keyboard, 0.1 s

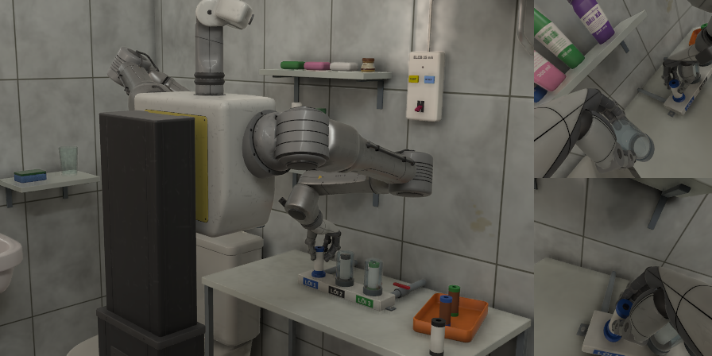R 157 584 1854, -11 95 28, 84 -7 54, 20, tips 16 32 133, 24 68 135, 6 69 135, -11 61 131. L -28 454 1963, 0 100 0, -91 0 -41, 44, tips 14 -21 134, 25 -80 135, 7 -80 136, -11 -74 132. Base. Camera 1458, 0 19 98, 100 -1 0

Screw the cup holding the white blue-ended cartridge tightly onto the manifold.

R> x15 thumb 0 1 -1 index 0 -1 -1 L> x15
